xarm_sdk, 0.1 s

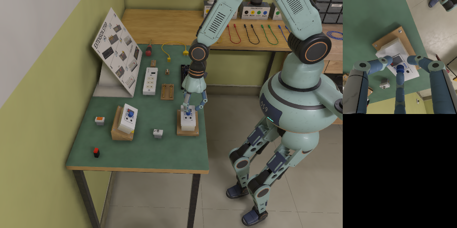R 408 -74 875, 10 8 -99, -16 99 6, 35, tips 0 -26 147, 22 12 146, -21 13 143. Base. Camera 797 735 1628, -26 -70 -66, -94 34 2
arm.set_servo_cartesian([407.6, -74.0, 875.5, 176.6, 6.6, -171.2])
arm.set_gripper_position(208)
arm.move_thumb(0.0, -25.8, 146.9)
arm.move_index(22.4, 12.4, 146.3)
arm.move_middle(-20.9, 12.9, 142.7)
base.move(0.0, 0.0, 0.0)

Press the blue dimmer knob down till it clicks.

arm.set_servo_cartesian([405.1, -73.0, 853.4, 176.8, 5.3, -171.1])
arm.set_gripper_position(219)
arm.move_index(23.0, 13.0, 146.4)
arm.move_middle(-22.5, 12.9, 146.9)
base.move(-0.1, -0.1, 0.0)
